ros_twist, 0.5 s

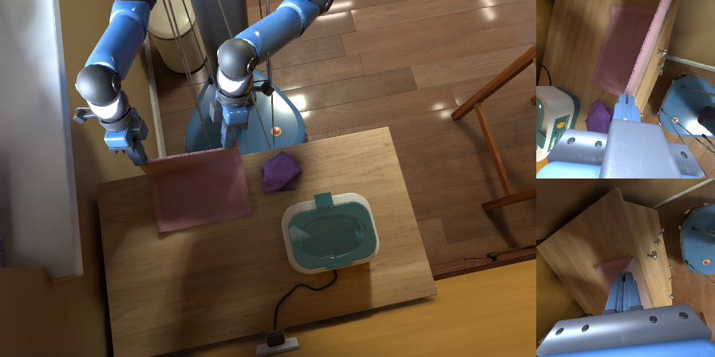R 370 -259 289, 41 0 -91, -90 18 -40, 4. L 370 -46 291, 44 -25 -86, -90 -17 -41, 2. Base. Camera 678 -6 1151, -23 4 -97, 20 98 0

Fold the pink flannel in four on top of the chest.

right_twist: {linear: {x: 0.170, y: 0.000, z: -0.038}, angular: {x: 0.01, y: 0.44, z: 0.00}}
right_gripper: {position: 0.006}
left_twist: {linear: {x: 0.169, y: -0.001, z: -0.038}, angular: {x: 0.27, y: 0.49, z: 0.08}}
left_gripper: {position: 0.000}
cmd_vel: {linear: {x: 0.000, y: 0.000}, angular: {z: 0.000}}
